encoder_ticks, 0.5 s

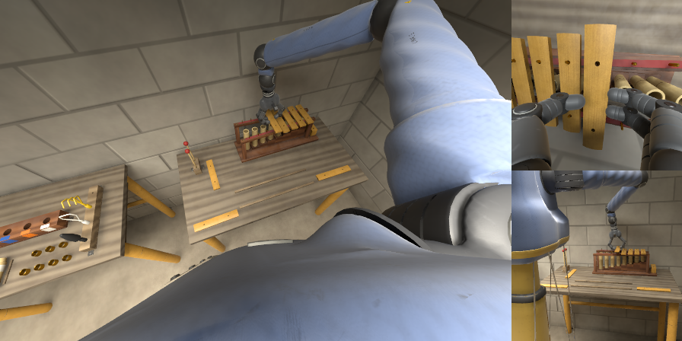R joints 97 34 -123 85 -69 1 47, 852 -330 221, 2 -17 -99, -7 98 -17, 32, tips 0 -29 159, 15 25 159, -15 25 160. Torso joints 908. Base. Head -16 58. Camera 125 -26 928, 50 -14 -85, -28 -96 0
3151,2430,654,3016,1265,2058,2585,32,0,-29,159,15,25,159,-15,25,160,908,0,0,2048,1866,2711

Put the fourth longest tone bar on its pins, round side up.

3137,2426,654,3005,1273,2053,2582,18,0,-18,153,15,18,157,-15,18,157,908,0,0,2048,1866,2711
